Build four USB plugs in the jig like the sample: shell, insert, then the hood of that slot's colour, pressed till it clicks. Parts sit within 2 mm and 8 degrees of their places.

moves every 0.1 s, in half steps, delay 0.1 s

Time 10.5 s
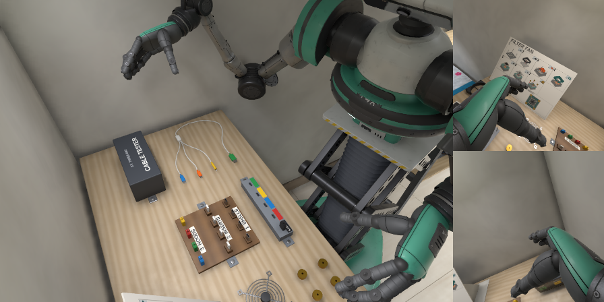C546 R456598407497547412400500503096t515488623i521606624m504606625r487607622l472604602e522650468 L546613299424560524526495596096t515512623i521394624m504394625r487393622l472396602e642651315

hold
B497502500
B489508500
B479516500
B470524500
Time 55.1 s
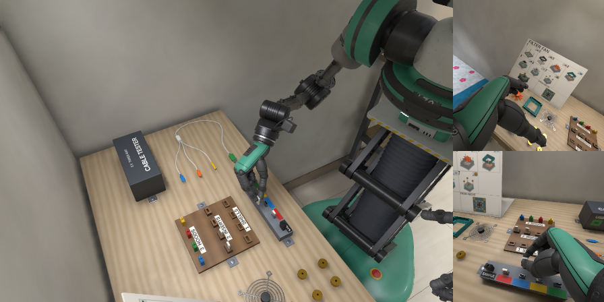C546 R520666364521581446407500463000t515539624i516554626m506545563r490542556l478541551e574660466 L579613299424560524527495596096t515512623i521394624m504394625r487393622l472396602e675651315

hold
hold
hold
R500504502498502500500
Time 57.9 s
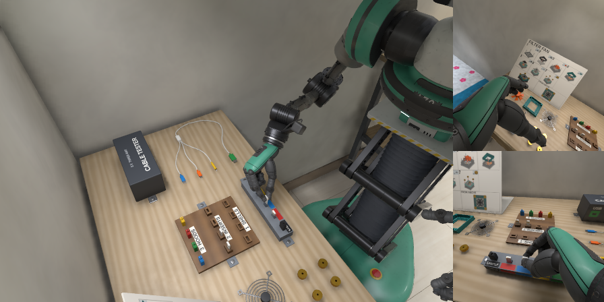C546 R524670366519580443406498466000t516540624i517552625m506545563r490543556l478542551e581661470 L580613300424560524527495596096t515512623i521394624m504394625r487393622l472396602e675651316

R504526499t506541474
R502524500i510457468
R502520500t504534478i511454466
R502512500t504532480
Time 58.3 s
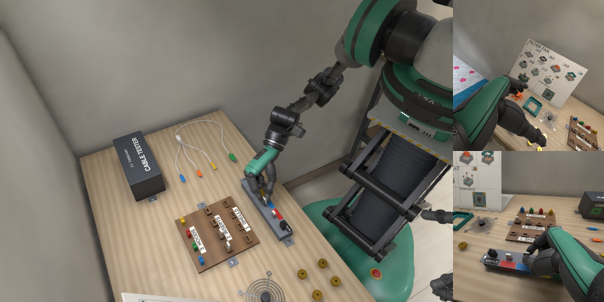C546 R524672366519580443406498466000t517547621i516556626m506545563r490543556l478542551e582662470 L579614299424560524526495596096t515512623i521394624m504394625r487393622l472396602e675651316

R502514500
R502516500
R502518502
R502520502
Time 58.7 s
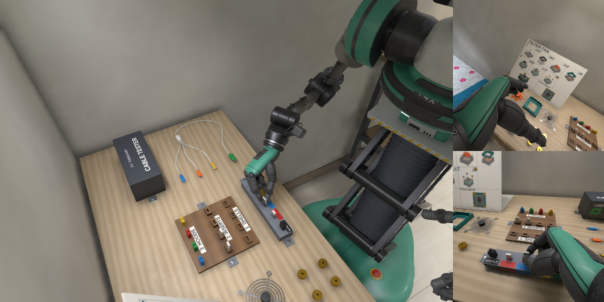C546 R524672366518580443406497466000t517547621i516557626m506545563r490543556l478542551e583662470 L580613300424560524527495596096t515512623i521394624m504394625r487393622l472396602e675651316

R502522502
Rt502531481i511452465
R504524501t504534478i510454469
R504526499
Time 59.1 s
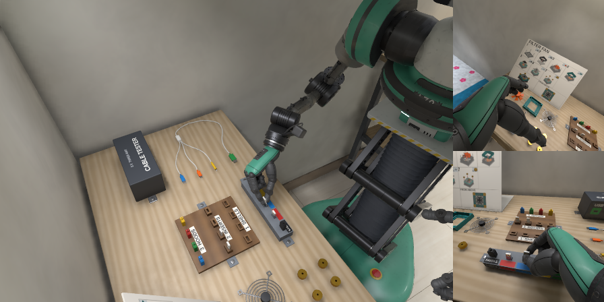C546 R525673366518580442406497466000t518548621i516558626m506545563r490543556l478542551e583662471 L580613300424560524527495596096t515512623i521394624m504394625r487393622l472396602e675651316

R502528500
R502528500
R502530500
hold
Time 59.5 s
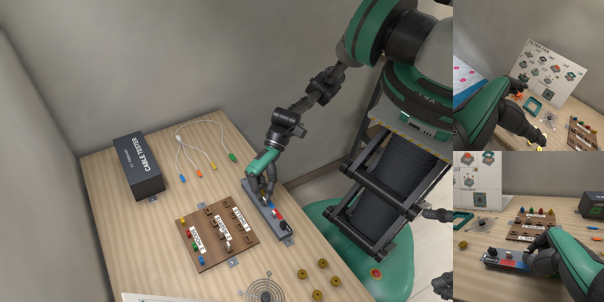C546 R525673367518579442406496466000t519550620i516559626m506545563r490543556l478542551e584662471 L580613300424560524527495596096t515512623i521394624m504394625r487393622l472396602e675651316

R502532500
hold
hold
hold
R500518498t500516491i504472488
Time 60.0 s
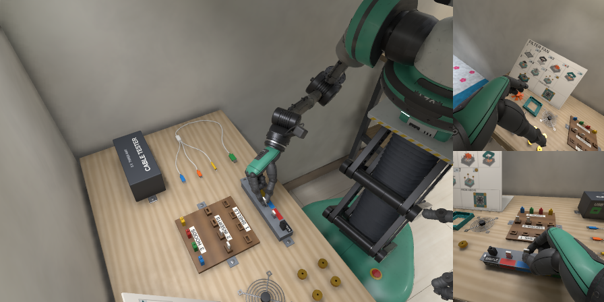C546 R525673367518579442406496466000t520550620i516560627m506545563r490543556l478542551e584661472 L580613300424560524527495596096t515512623i521394624m504394625r487393622l472396602e675651316

R500508500t499500500i500499500
R500506500t500499500i500501500
Rt500499500i500501500
Rt500499499i500501499
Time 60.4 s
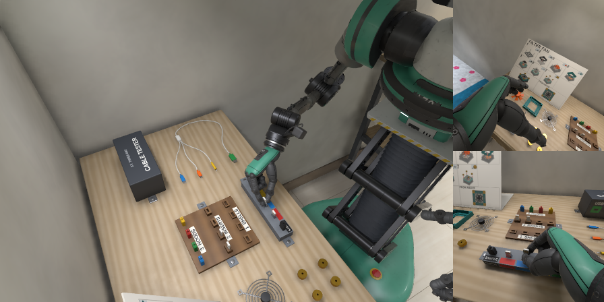C546 R525674367519580444406499466000t520547621i516562627m506545563r490543556l478542551e583662471 L579614299424560524526495596096t515512623i521394624m504394625r487393622l472396602e675651315

Rt500499499i500502499
Rt498490502i499504499m500498503r500498503l501498502
R498498498t496485504i499502499m500498505r500499503l501497503
R495490497500498500500t496486503i499499499m500499507r500498507l501499505 L500500500
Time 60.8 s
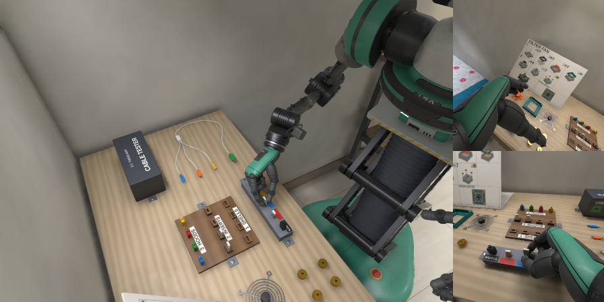C546 R525674367519580444406499466000t519542621i516565626m506544565r490542558l478540552e583662471 L579613299424560524527495596096t515512623i521394624m504394625r487393622l472396602e675651315

R491482497502496500500t497493502l500500504
R489478496502494500500m500500503r500500504l500500502
R489480496502494500500m500500502r500500502l500500502
R493486497i500499500m500500502r500500502
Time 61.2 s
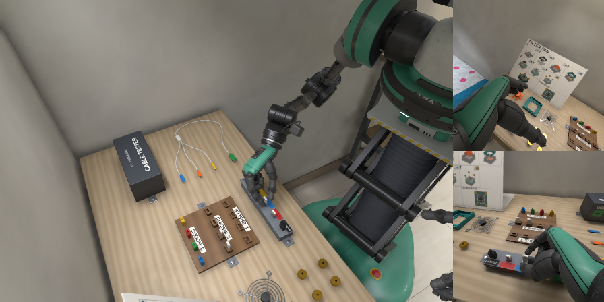C546 R523671366521581445407499463007t515532624i515564625m507543570r490541564l478539557e580661470 L579613299424560524527495596096t515512623i521394624m504394625r487393622l472396602e675651315

R498494500m500500502l500500502
Rm500500502
Rl501500501
Rm500501502l501500501
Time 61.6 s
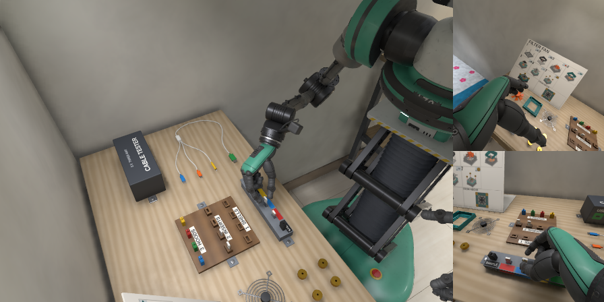C546 R523669366522581446407500462006t515532624i516563625m507543573r490541566l478539559e578661469 L579613299424560524527495596096t515512623i521394624m504394625r487393622l472396602e675651315

hold
hold
Rt500504500i500497500
R502500500t499505500i500496500
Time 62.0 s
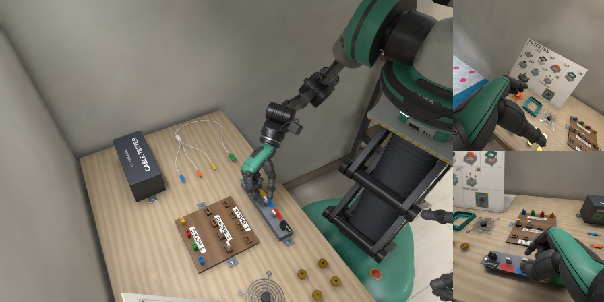C546 R523669366522581446407500462007t515532624i516563625m507544574r490541566l479539559e578661469 L579613299424560524527495596096t515512623i521394624m504394625r487393622l472396602e675651315

Ri500496500
Rt500505500i501496500
Rt500505500i500496500
Rt500505500i500496500
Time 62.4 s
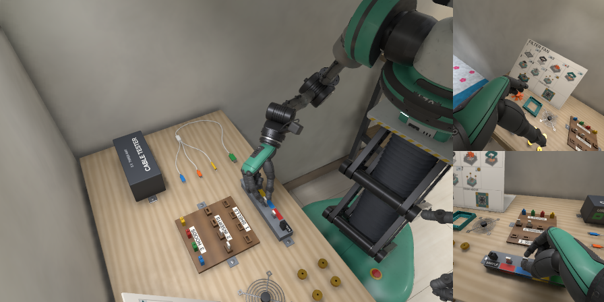C546 R523669366522581446407500462000t515538625i516558625m507544574r490541566l479539560e578661469 L579613299424560524527495596096t515512623i521394624m504394625r487393622l472396602e675651315

Ri500495500
Rt501504499i501496499m500500499
Rt501508497i501492497m500500497r500500498l500500498
Rt501509496r500500497
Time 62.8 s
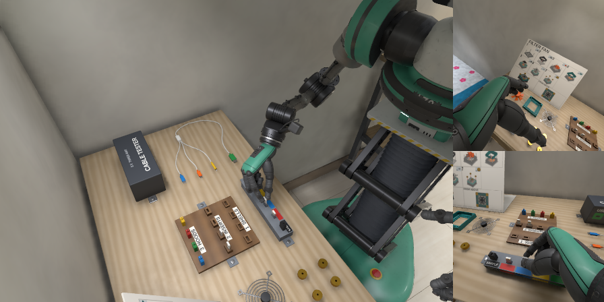C546 R523669366522581446407500462000t515540625i516555626m507544573r490541565l479539559e578661469 L579613299424560524527495596096t515512623i521394624m504394625r487393622l472396602e675651315

Rt501511497i502490497m500500497l501500497
R502500502499500506500m500500497r500500497
R504500501500498510500m500500497r500500497l501501498
R506500501499498514500m500500497l500500498
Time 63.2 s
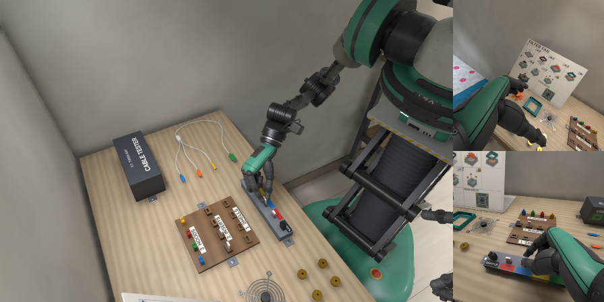C546 R523669366519582446408496462000t515541625i517556626m507544569r490541561l479540556e579661470 L579613299424560524527495596096t515512623i521394624m504394625r487393622l472396602e675651315

R506498501499498514500m500500497r500500497l500500498
R506500501499498514500
R504500499498498513500t500509496m500500497r500501497l500501498
R502500500499498508500
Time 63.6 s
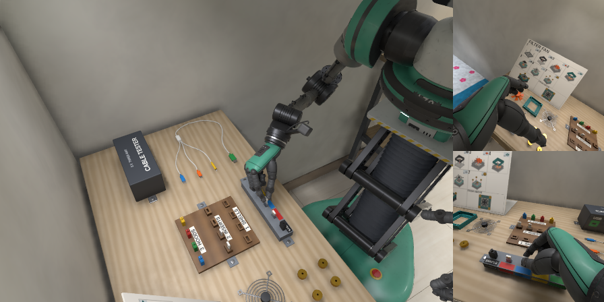C546 R524669366512583445409487461000t515541625i517556626m507544566r491541559l479540554e581661472 L579613299424560524527495596096t515512623i521394624m504394625r487393622l472396602e675651315

hold
Rm500501498r499501498l500501498
hold
Rt501513496i502487495r499501499l500501499
R500502500t502524490i504476488m500500501r500500501l500500501
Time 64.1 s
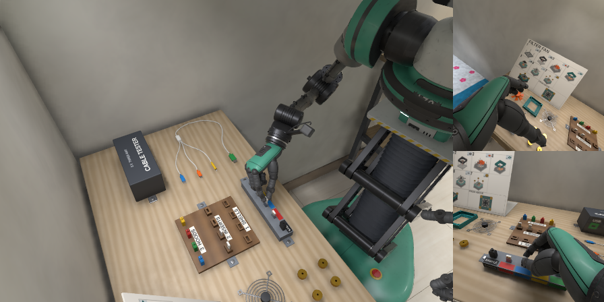C546 R524669366511583445410485460000t515540624i517555626m507545563r490542556l478541551e582661473 L579613299424560524527495596096t515512623i521394624m504394625r487393622l472396602e675651315

R500504500t505536480i507465478
R502508500t505538478i507464477r500501500
R502510500m500500499l500500499
R502510500t505536479
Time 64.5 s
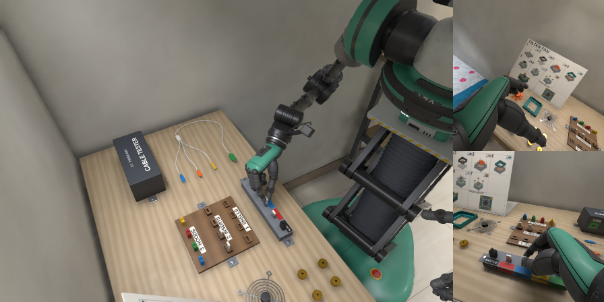C546 R524670366510583445410485460000t516542624i516555625m507545564r490543557l478541552e582661473 L579613300424560524527495596096t515512623i521394624m504394625r487393622l472396602e675651315

R502512500
R502516500
R502518500
R502518500t504534481i508463477r500500499
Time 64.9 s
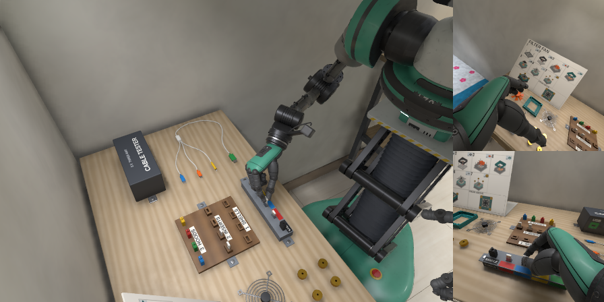C546 R524670366510582444410484460000t517543623i516555626m507545563r490543556l478541551e582661473 L580613300424560524527495596096t515512623i521394624m504394625r487393622l472396602e675651316

R502520500
R502522500
R504524499t502532482
hold
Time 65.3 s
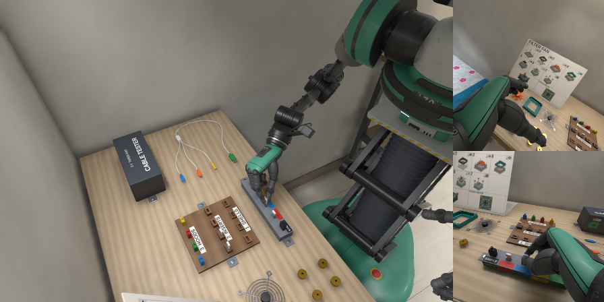C546 R525671366510582444410484460000t518545623i516557626m507545563r490543556l478541551e583661474 L580613300424560524527495596096t515512623i521394624m504394625r487393622l472396602e675651316

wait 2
R504520499t502536477i510455468
R504522499t503538476i511454466
R506524499t502537476i511453465
R504522499t501532480i512449463
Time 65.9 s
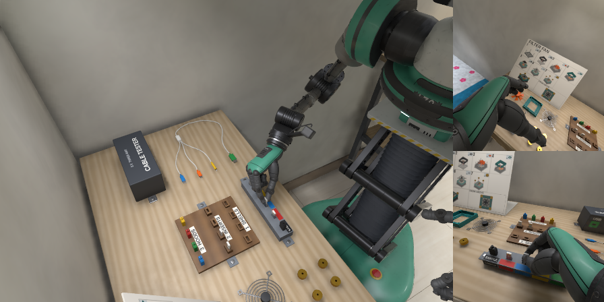C546 R525673366510583445410485460000t518550621i516559626m507545563r490543556l478541551e584661474 L580613300424560524527495596096t515512623i521394624m504394625r487393622l472396602e675651315

R502512500t501530481
R502514500t501529482i512449463
R502516500
R502518500
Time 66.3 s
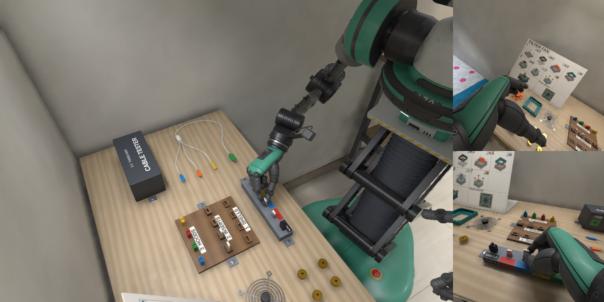C546 R525673367510582444410484460000t518551621i515560626m507545563r490543556l478541551e584661474 L580613300424560524527495596096t515512623i521394624m504394625r487393622l472396602e675651315

R502520500
R502522500t500527483i512448462
R502524500
R502526500t504533476i511451468
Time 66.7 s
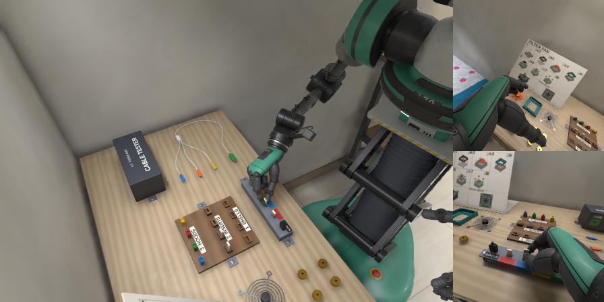C546 R525673367509582444410483460000t518552621i516561626m507545563r490543556l478541551e585661474 L580613300424560524527495596096t515512623i521394624m504394625r487393622l472396602e675651316

hold
R502528500
R502530498
R502530498t503530478
